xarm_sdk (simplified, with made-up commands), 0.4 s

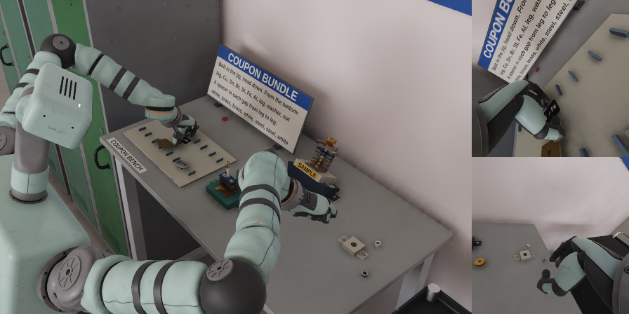R 569 -308 156, 29 25 -93, 65 -76 0, 11, tips 15 23 90, 14 56 91, 5 37 62. L 617 270 -2, -4 17 -99, -97 -23 0, 20, tips 14 -17 90, 14 -62 91, 6 -36 62. Base. Camera -45 -854 937, 48 63 -61, 80 -60 0
right.set_servo_cartesian([568.8, -308.2, 156.0, -179.9, -22.2, 40.4])
right.set_gripper_position(112)
right.move_thumb(14.5, 22.9, 90.3)
right.move_index(14.4, 55.5, 91.4)
right.move_middle(5.1, 36.6, 62.0)
left.set_servo_cartesian([616.6, 270.0, -1.5, -179.9, 9.9, -77.0])
left.set_gripper_position(207)
left.move_thumb(13.6, -17.0, 90.3)
left.move_index(13.6, -61.9, 91.3)
left.move_middle(5.6, -36.5, 62.4)
base.move(0.0, 0.0, 0.0)

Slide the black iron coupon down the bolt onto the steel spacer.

right.set_servo_cartesian([569.8, -307.9, 155.5, -179.9, -22.1, 40.3])
right.set_gripper_position(110)
right.move_thumb(14.6, 23.3, 90.9)
right.move_index(14.7, 55.4, 91.9)
right.move_middle(5.0, 36.6, 62.1)
left.set_servo_cartesian([616.4, 271.2, -4.1, -180.2, 9.8, -76.9])
left.set_gripper_position(136)
left.move_thumb(14.6, -22.0, 90.3)
left.move_index(14.7, -56.8, 91.1)
left.move_middle(5.6, -36.5, 62.6)
base.move(0.0, 0.1, 0.0)
